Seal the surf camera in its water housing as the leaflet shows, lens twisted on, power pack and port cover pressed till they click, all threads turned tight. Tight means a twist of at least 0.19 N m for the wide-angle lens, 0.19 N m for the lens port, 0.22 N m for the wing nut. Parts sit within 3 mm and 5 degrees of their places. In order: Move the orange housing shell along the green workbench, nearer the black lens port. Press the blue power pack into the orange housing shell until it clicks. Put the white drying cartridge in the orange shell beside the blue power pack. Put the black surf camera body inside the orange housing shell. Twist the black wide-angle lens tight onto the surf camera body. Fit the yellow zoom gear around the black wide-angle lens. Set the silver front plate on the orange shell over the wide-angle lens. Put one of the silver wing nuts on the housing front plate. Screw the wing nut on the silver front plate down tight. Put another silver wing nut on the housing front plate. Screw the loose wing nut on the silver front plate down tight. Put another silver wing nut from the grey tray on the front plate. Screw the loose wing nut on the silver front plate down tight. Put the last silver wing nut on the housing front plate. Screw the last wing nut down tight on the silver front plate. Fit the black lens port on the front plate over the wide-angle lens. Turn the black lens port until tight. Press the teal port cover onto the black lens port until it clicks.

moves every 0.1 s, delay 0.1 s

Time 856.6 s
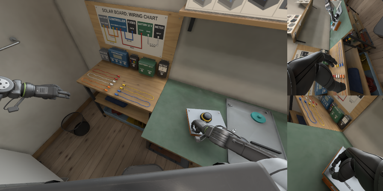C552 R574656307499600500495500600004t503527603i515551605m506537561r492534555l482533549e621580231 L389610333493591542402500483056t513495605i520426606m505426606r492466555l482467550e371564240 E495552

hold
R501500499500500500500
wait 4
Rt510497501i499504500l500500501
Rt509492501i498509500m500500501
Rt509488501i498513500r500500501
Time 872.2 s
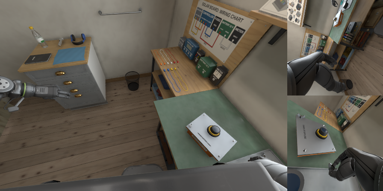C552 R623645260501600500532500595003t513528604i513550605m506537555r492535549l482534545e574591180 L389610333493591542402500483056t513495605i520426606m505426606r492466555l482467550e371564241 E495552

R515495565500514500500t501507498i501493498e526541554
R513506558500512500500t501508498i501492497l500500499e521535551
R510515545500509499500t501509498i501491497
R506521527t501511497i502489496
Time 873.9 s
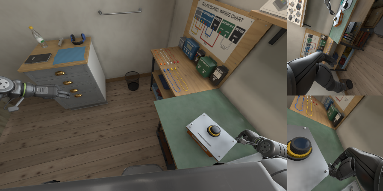C552 R630649290500600500552500585004t513528605i513550605m506537556r492535549l482535545e584609204 L389610333493591542402500483056t513495605i520426606m505426606r492466555l482467550e371564240 E495552

R501506499501500501500
R501506499501500501500
R501505499
R501505499
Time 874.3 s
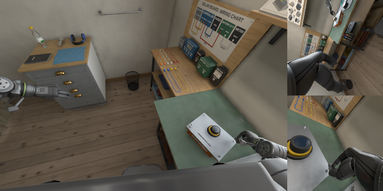C552 R630651290499600502552499585004t513528605i513550605m506537556r492535549l482535545e583610204 L389610333493591542402500483056t513495605i520426606m505426606r492466555l482467550e371564240 E495552

R500505499
R500506500
R500506500
R501505500
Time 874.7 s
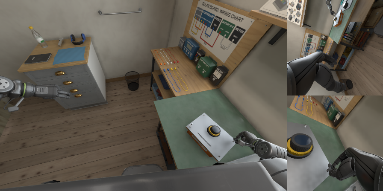C552 R630653290499600502552499585004t513528605i513550605m506537556r492535549l482535545e582610204 L389610333493591542402500483056t513495605i520426606m505426606r492466555l482467550e371564240 E495552

R502504500
R501503500
R500502500
R499501499
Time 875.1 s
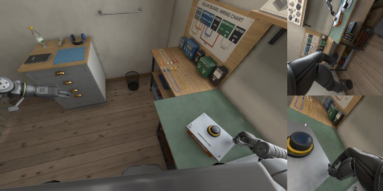C552 R630655291499600502552499585004t513528605i513550605m506537556r492535549l482535545e582610205 L389610333493591542402500483056t513495605i520426606m505426606r492466555l482467550e371564240 E495552

R499501498
hold
R501501497
R502501498
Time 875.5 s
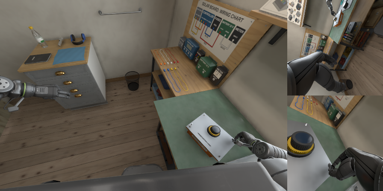C552 R630655290499600502552499585004t513528605i513551605m506537556r492535549l482535545e582610205 L389610333493591542402500483056t513495605i520426606m505426606r492466555l482467550e371564240 E495552

R502502499
R502502500
R500503500
R500503500
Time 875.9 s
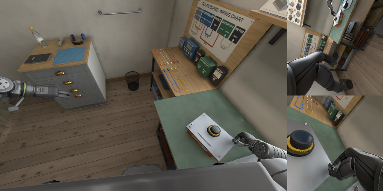C552 R630656290499600502552499585003t513528604i513550605m506537556r492535549l482535545e582610205 L389610333493591542402500483056t513495605i520426606m505426606r492466555l482467550e371564240 E495552

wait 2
Rt502505498i501493498l501499501
Rt502507498i501492498l501499500
Rt502508498i501491498m500500499r500500499l500500499
Rt501504499i501496499l500500499
Rt500500501i500501500m500500501r500501500l500501500
R499497499t500499500i500502500m500500501r500500501l500500501
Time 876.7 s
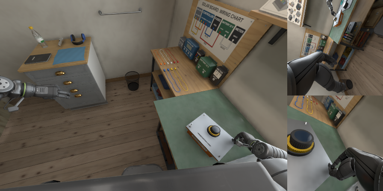C552 R630656290499600502553499585002t512529604i513550606m506537555r492535549l482534544e582611205 L389610333493591542402500483056t513495605i520426606m505426606r492466555l482467550e371564241 E495552

R499492499499500499500t500498500i500502500
R501488502t500498499i500502499
R505486507t500497500i500502500
R508487514t500492500i499508500m500500502r500500502l500500501
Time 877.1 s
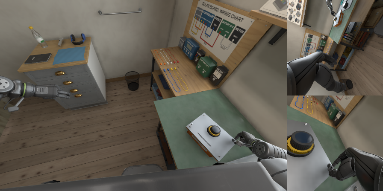C552 R630654290500600501552499585006t512527604i513552605m506537556r492535550l482534545e582610205 L389610333493591542402500483056t513495605i520426606m505426606r492466555l482467550e371564240 E495552

R511492519499500500500t501490500i500510500m500499503l501499502
R511498519i500508500m500499504l501499503
R509505515i500504500r500500502l501499503
R505510509m499500503l500499502
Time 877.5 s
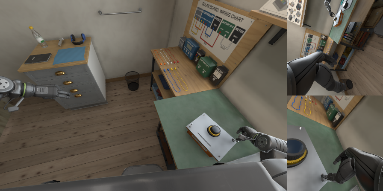C552 R633651297500600500552500585019t512518604i513561605m506537559r492535551l482533547e587611210 L389610333493591542402500483056t513495605i520426606m505426606r492466555l482467550e371564240 E495552

R503511504r500500502
R502508500501499500500l500500501
R503504497501497500500m500500501r500500501l500500501
R504502494500496500500r500499501
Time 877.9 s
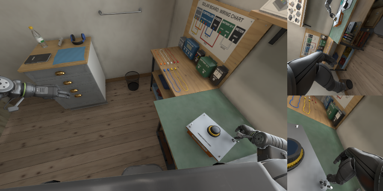C552 R635654299500600500552500585021t513516604i513563605m505536561r492535554l482532549e588611213 L389610333493591542402500483056t513495605i520426606m505426606r492466555l482467550e371564240 E495552

R504501493500495500500
R502500492500495500500
R500500491500495500500r500499501
R498500491500495500500
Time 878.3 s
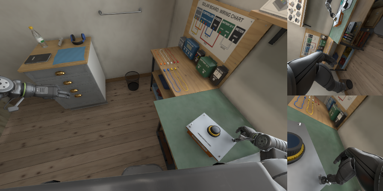C552 R636655297500600500547500588021t513516604i513563605m505536562r492534555l482533550e589610211 L389610333493591542402500483056t513495605i520426606m505426606r492466555l482467550e371564240 E495552

R496500491500494500500r500500501
R494500491500494500500t498495501
R492501492500494500500t498493501
R491501494500494500500t498491501
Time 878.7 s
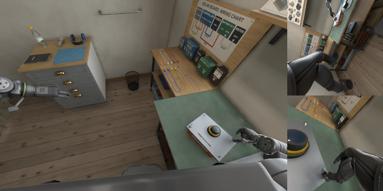C552 R634655295500600500541500591015t513522604i513563605m505536562r492534556l482533550e590607208 L389610333493591542402500483056t513495605i520426606m505426606r492466555l482467550e371564240 E495552

R490501496500495500500t500489502
R489501498500495500500t501488502
R489501501500495501500t503489501
R490501503500494501500t505493501
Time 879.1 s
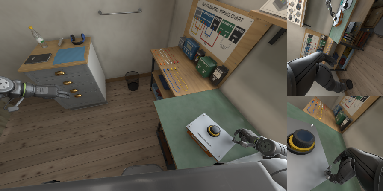C552 R631655294501600500535500594021t508516605i513563605m505536562r492534556l482533550e590606206 L389610333493591542402500483056t513495605i520426606m505426606r492466555l482467550e371564240 E495552

R491500505500494500500t506496500
R493500507500495500500t507499500
R494500508500495500500t507501500
R497500508501495500500t507503500
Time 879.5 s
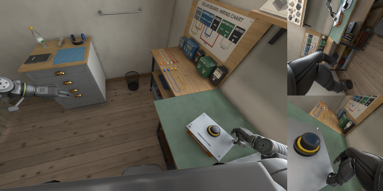C552 R628655296500600500528500596028t510509605i513563605m505536562r492534556l482533550e591606206 L389610333493591542402500483056t513495605i520426606m505426606r492466555l482467550e371564241 E495552

R499499509501495500500t506506500
R501499509500495500500t505507500
R503499508500495500500t504509499
R505500506500495500500t502510499
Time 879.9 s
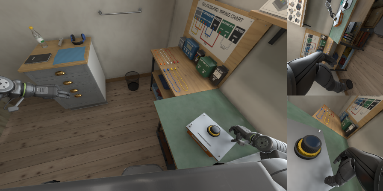C552 R628655299500600500521500598029t515508605i513563605m505536562r492534556l482533550e594605209 L389610333493591542402500483056t513495605i520426606m505426606r492466555l482467550e371564241 E495552

R507499505501495500500t500511499
R508499503501494500500t498510499
R508499501500494500500t497510499
R508500499500495500500t496508499
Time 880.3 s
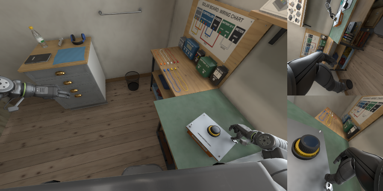C552 R629655301500600501514499599022t518515604i513563605m505536562r492534556l482533550e597604210 L389610333493591542402500483056t513495605i520426606m505426606r492466555l482467550e371564240 E495552

R508500497500495500500t495505499
R508500495500495500500t494503500
R507500492500494500500t494500500
R505500491500494500500t494498500
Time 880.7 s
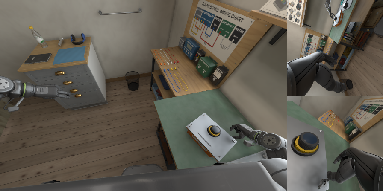C552 R632655300500600501508499600015t516522604i513563605m505536562r492534556l482533550e600602211 L389610333493591542402500483056t513495605i520426606m505426606r492466555l482467550e371564240 E495552

R503501490500494500500t495496500
R500501490500495500500t495494501
R498501489500495500500t496492501
R496501490500495500500t497491501
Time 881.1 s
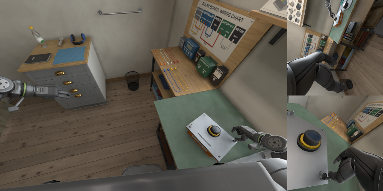C552 R632655297500600501501499600013t512524603i513563605m505536562r492534556l482533550e600600209 L389610333493591542402500483056t513495605i520426606m505426606r492466555l482467550e371564240 E495552

R495501490500494500500t498490501
R493501492500494500500t500488501
R492501493500494500500t501487501
R490501495500495500500t504488501
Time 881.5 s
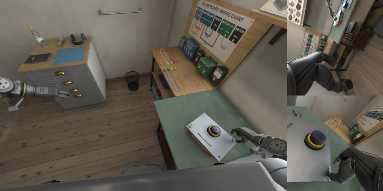C552 R630655295500600501494499600016t507521604i513563605m505536562r492534556l482533550e600599207 L389610333493591542402500483056t513495605i520426606m505426606r492466555l482467550e371564240 E495552

R489501498500495500500t506491501
R489500500500495500500t507495501
R491500502500495500500t508498501
R492500504500495500500t508501500
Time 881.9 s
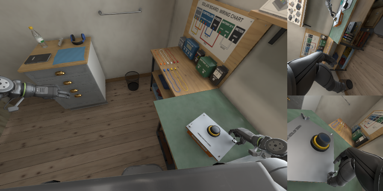C552 R627655295501600501487499599028t508509604i513563605m505536562r492534556l482533550e600598207 L389610333493591542402500483056t513495605i520426606m505426606r492466555l482467550e371564240 E495552

R493499506500495501500t507504500
R495499507500494500500t506506500
R497499508500494500500t505508500
R499500508500495500500t504510500
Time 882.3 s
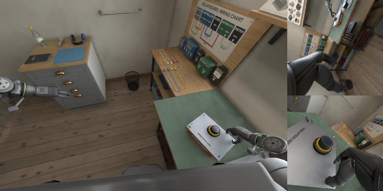C552 R624655297500600501480500598030t513507605i513563605m505536562r492534556l482533550e601598208 L389610333493591542402500483056t513495605i520426606m505426606r492466555l482467550e371564241 E495552

R501500508500495500500t502511499
R504499507500495500500t500511499
R506499506500495500500t498510499
R507499504500495500500t497509499
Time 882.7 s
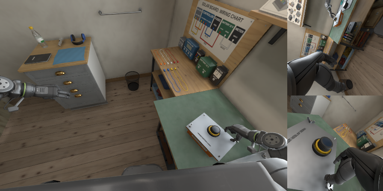C552 R624655299500600500474500597025t517512605i513563605m505536562r492534556l482533550e603598212 L389610333493591542402500483056t513495605i520426606m505426606r492466555l482467550e371564241 E495552

R508499502500495500500t496507499
R508500500500494500500t495505499
R508500498500494500500t495503499
R508500496500494500500t494500500
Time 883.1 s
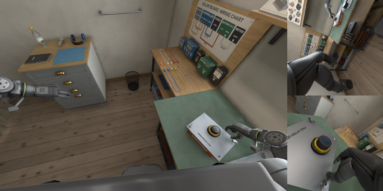C552 R627655300500600500467500594016t517521604i513563605m505536562r492534556l482533550e605597214 L389610333493591542402500483056t513495605i520426606m505426606r492466555l482467550e371564240 E495552

R508500494500495500500t494498500
R506500492501495500500t494496501
R505501490500495500500t495494501
R502501489500494500500t495493501
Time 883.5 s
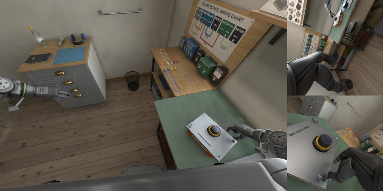C552 R629655299500600500460500592014t513523603i513563605m505536562r492534556l482533550e606597215 L389610333493591542402500483056t513495605i520426606m505426606r492466555l482467550e371564240 E495552

R501501489500494500500t497492501
R498501489500494500500t498490501
R496501489500495500500t500489501
R494501490500495500500t501488501
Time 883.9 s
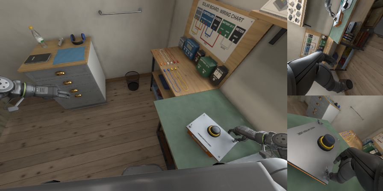C552 R629655296500600501454499589015t509522604i513563605m505536562r492534556l482533550e606596213 L389610333493591542402500483056t513495605i520426606m505426606r492466555l482467550e371564240 E495552

R493501491500495500500t504489501
R491501493500495500500t506491501
R490501495500495500500t508494501
R490500498500494500500t508497501
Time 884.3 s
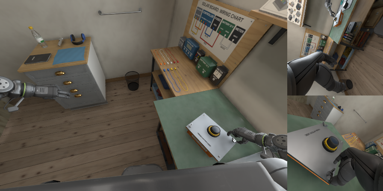C552 R626655293500600501448500585025t507512604i513563605m505536562r492534556l482533550e605596212 L389610333493591542402500483056t513495605i520426606m505426606r492466555l482467550e371564240 E495552

R490500500500494500500t509500500
R492499501t508504500
R495499500500498500500t507506500
Rt505508500
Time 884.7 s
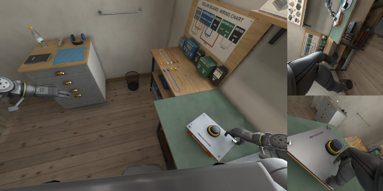C552 R623656293501600501442500582030t512507605i513563605m505536562r492534556l482533550e605596212 L389610333493591542402500483056t513495605i520426606m505426606r492466555l482467550e371564240 E495552

Rt504509500
Rt503509499
Rt502509499
Rt501509499
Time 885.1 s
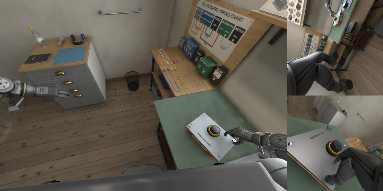C552 R623656294501600501442500581025t516512605i513563605m505536562r492534556l482533550e606596212 L389610333493591542402500483056t513495605i520426606m505426606r492466555l482467550e371564240 E495552

R499500500t500508499
R498500502500498500500t499507499
R496500504500496500500t498506499
R496499506500495500500t498506499
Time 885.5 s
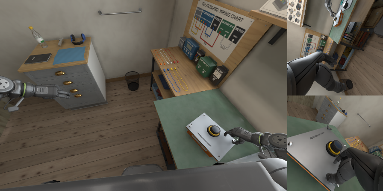C552 R623656294501600501441500581021t516516604i513563605m505536562r492534556l482533550e606596213 L389610333493591542402500483056t513495605i520426606m505426606r492466555l482467550e371564241 E495552

R497499507500495500500
R499499508500495500500t498505500
R501499508500495500500
R503500507500495500500t497503500
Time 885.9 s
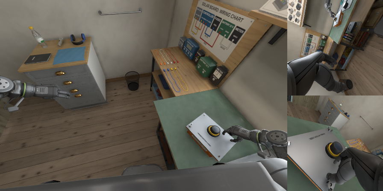C552 R622656296500600501436500577019t515518604i513563605m505536562r492534556l482533550e607596215 L389610333493591542402500483056t513495605i520426606m505426606r492466555l482467550e371564241 E495552

R505500505500494500500
R506500504500494500500t496501499
R507500502500494500500t496500500
R508500500500495500500t495499500e507494508
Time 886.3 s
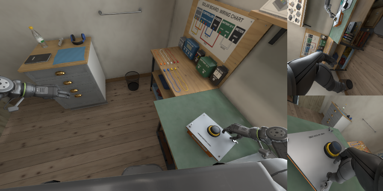C552 R623656298500600500431500572017t515520604i513563605m505536562r492534556l482533550e609595219 L389610333493591542402500483056t513495605i520426606m505426606r492466555l482467550e371564241 E495552

R509500498500495500500t495497500e508491506
R509500496500494500500t495496500e508490504
R508500494500494500500t496495500e508490503
R507501492500494500500t496494500e507490501
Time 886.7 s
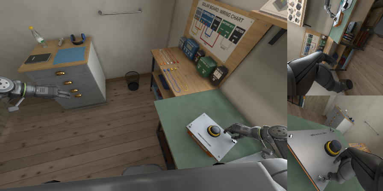C552 R625656298500600500426500567016t512521604i513563605m505536562r492534556l482533550e612593222 L389610333493591542402500483056t513495605i520426606m505426606r492466555l482467550e371564240 E495552

R505501490500495500500t497493500e506490499
R503501489500495500500t498492501e505490497
R501500488500495500500t500491501e505491496
R499501488500494500500t502491501e503493496
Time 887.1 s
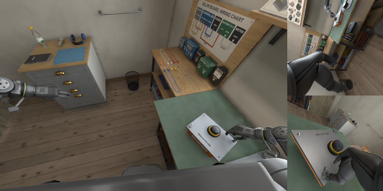C552 R627656296500600501422500562017t509520604i513563605m505536562r492534556l482533550e614589221 L389610333493591542402500483056t513495605i520426606m505426606r492466555l482467550e371564240 E495552

R497501488500494500500t504492501
R495501489500495500500
R493500490500495500500t506496501
R491500492500495500500t507498500
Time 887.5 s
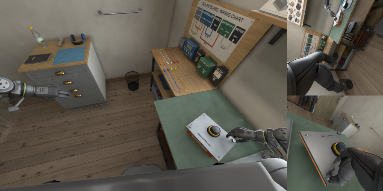C552 R626656292501600501417500556024t507513604i513563605m505536562r492534556l482533550e615588220 L389610333493591542402500483056t513495605i520426606m505426606r492466555l482467550e371564240 E495552

R491500494499495500500t508500500
R490500496499495501500t509502500
R490500499500494501500t508505500e504494502
R490500501500494500500t507507500e506492504
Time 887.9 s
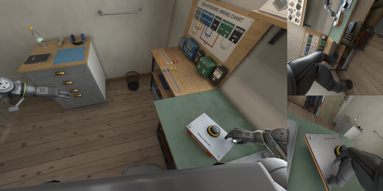C552 R623656291501600500414500551028t511509604i513563605m505536562r492534556l482533550e614587219 L389610333493591542402500483056t513495605i520426606m505426606r492466555l482467550e371564240 E495552

R492500502500495500500t505508500e507491506
R493499504500495500500t503509500
R495499505500495500500t501510499
R497499507500495500500t499510499
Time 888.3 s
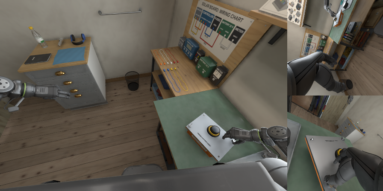C552 R620656292500600500410500545026t518511605i513563605m505536562r492534556l482533550e617585221 L389610333493591542402500483056t513495605i520426606m505426606r492466555l482467550e371564240 E495552

R499499507500495500500t497509499
R502499507500495500500t496507499e505497513
R504499506500494500500t495505499e506494513
R506499505500494500500t494503499e507492513
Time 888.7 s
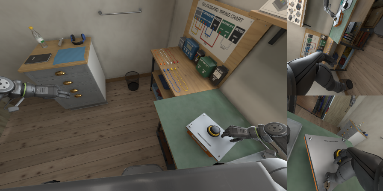C552 R620656294500600500408500539019t518518604i513563605m505536562r492534556l482533550e618584225 L389610333493591542402500483056t513495605i520426606m505426606r492466555l482467550e371564240 E495552

R507500503500494500500t493501500e507492514
R508500501500495500500t493499500e506492511
R508500500501495500500t494497501e505492510
R509500498501494500500t494496501e505492509
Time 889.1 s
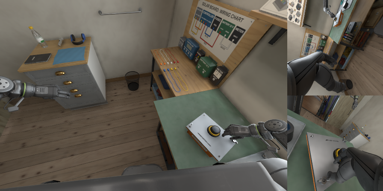C552 R622656296500600500405500532015t514522604i513563605m505536562r492534556l482533550e621581229 L389610333493591542402500483056t513495605i520426606m505426606r492466555l482467550e371564240 E495552

R509500496500494500500t495494501e504492508
R508501493500494500500t496493501e504492506
R507501491500495500500t498491500e504492504
R506501490500496500500t499490500e503491500
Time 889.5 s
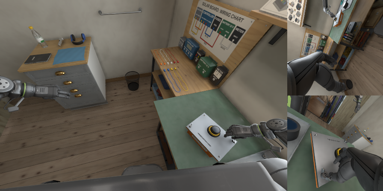C552 R625656295500600501403500525015t510522604i513563605m505536562r492534556l482533550e622578232 L389610333493591542402500483056t513495605i520426606m505426606r492466555l482467550e371564240 E495552

R504501489t501490500e503492498
R502500489t503491501
R500500489t505497501i500497500
R502499493t506500501i500495500
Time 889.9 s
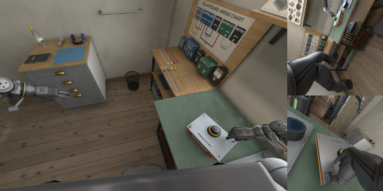C552 R626656292500600501402500522022t507515604i513563605m505536562r492534556l482533550e623575231 L389610333493591542402500483056t513495605i520426606m505426606r492466555l482467550e371563240 E495552

R505499497i500495500
R507499499i500494500
R507500498500501500500i500494500
R506500497500504500500t503505499i500496499
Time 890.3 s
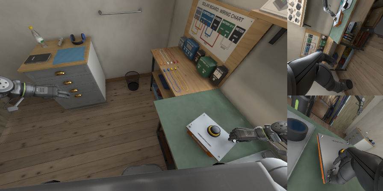C552 R627655291500600501402500522019t510515604i513558606m505536562r492534556l482533550e623575231 L389610333493591542402500483056t513495605i520426606m505426606r492466555l482467550e371563240 E495552

R505500497500508500500t502511499i501492498m500500498r500500498l500501499
R503500498500513500500t502513498i501491497m500500497l501500498
R501500498500518500500t501507499i500496499r500500497
R500499499500521499500t501506499i500497499m500500497l501500498
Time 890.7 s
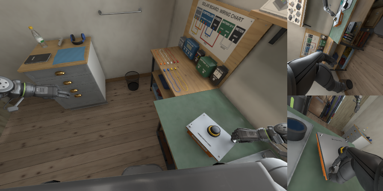C552 R629656290500600501405499530010t512521604i513551604m505536560r492534554l482533549e622576230 L389610333493591542402500483056t513495605i520426606m505426606r492466555l482467550e371563240 E495552

R500499499500522500500t502505499i501496499m500500497r500500498l500500498
R500499499500522500500t502506499i501495499r500500498e492507479
R500500499500521500500t502506499i500494499m500500497r500500498l500500498e488512478
R500500499501521500500t502507499i500493498r500500498e486515478
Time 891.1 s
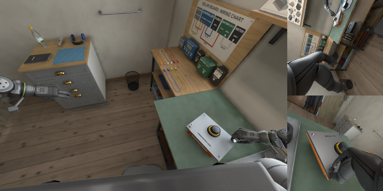C552 R629656290500600500414500551008t511523604i514551604m505537557r492534552l482533547e621577223 L389610333493591542402500483056t513495605i520426606m505426606r492466555l482467550e371564240 E495552

R500500499501521500500t503508498i501492497m500500498r500500498l501501498e485516478
R500500499501522500500t503508498i502491497m500500498r500500498e485515479
R500500499500522500500t503509498m500501498r500501498l500501498
R500499499500522500500t503504499i500496499m500501499e486510482
